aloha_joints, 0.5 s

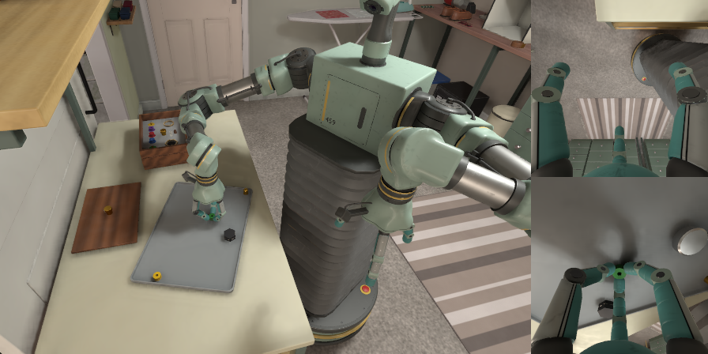R joints 64 40 -76 110 -147 114 46, 454 -188 21, 0 0 -100, -95 31 0, 15, tips 0 -16 146, 14 8 146, -13 7 147. L joints 102 60 -82 129 -117 124 -62, 363 270 240, 0 0 -100, 0 -100 0, 142, tips 0 82 147, 71 -41 147, -71 -41 147. Torso joints 390. Base. Camera 802 389 764, -53 -53 -66, -72 69 3
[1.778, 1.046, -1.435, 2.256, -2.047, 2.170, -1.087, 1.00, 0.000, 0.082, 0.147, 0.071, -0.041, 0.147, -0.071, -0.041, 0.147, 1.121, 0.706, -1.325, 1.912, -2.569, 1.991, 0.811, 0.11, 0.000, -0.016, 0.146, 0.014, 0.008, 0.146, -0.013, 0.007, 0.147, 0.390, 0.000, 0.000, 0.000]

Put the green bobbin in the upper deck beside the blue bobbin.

[1.779, 1.046, -1.435, 2.257, -2.047, 2.170, -1.087, 1.00, 0.000, 0.082, 0.147, 0.071, -0.041, 0.147, -0.071, -0.041, 0.147, 1.175, 0.732, -1.316, 1.943, -2.533, 2.034, 0.791, 0.00, 0.000, -0.009, 0.143, 0.004, 0.003, 0.141, -0.004, 0.002, 0.141, 0.390, 0.000, 0.000, 0.000]
